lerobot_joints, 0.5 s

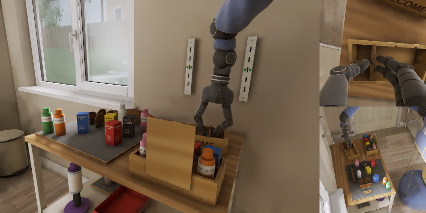R joints 104 47 -122 92 -66 12 32, 811 -386 62, -1 7 -100, -21 98 7, 16, tips 0 -20 176, 15 19 178, -15 19 178. Torso joints 632. Base. Camera 178 -525 300, 85 48 -24, 50 -87 4
{"j1.pos": 103.7, "j2.pos": 46.8, "j3.pos": -121.8, "j4.pos": 91.6, "j5.pos": -65.7, "j6.pos": 11.8, "j7.pos": 32.2, "grip.pos": 10, "thumb_x.pos": 0.0, "thumb_y.pos": -19.8, "thumb_z.pos": 176.0, "index_x.pos": 15.2, "index_y.pos": 18.6, "index_z.pos": 177.7, "middle_x.pos": -15.2, "middle_y.pos": 18.7, "middle_z.pos": 177.6, "t1.pos": 632.5, "forward.pos": 0.0, "left.pos": 0.0, "turn_left.pos": 0.0}

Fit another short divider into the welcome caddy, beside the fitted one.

{"j1.pos": 108.9, "j2.pos": 45.8, "j3.pos": -119.9, "j4.pos": 95.1, "j5.pos": -70.5, "j6.pos": 14.2, "j7.pos": 36.8, "grip.pos": 11, "thumb_x.pos": 0.0, "thumb_y.pos": -20.0, "thumb_z.pos": 176.0, "index_x.pos": 15.2, "index_y.pos": 18.0, "index_z.pos": 177.6, "middle_x.pos": -15.2, "middle_y.pos": 18.9, "middle_z.pos": 177.5, "t1.pos": 631.9, "forward.pos": 0.1, "left.pos": 0.0, "turn_left.pos": 0.0}
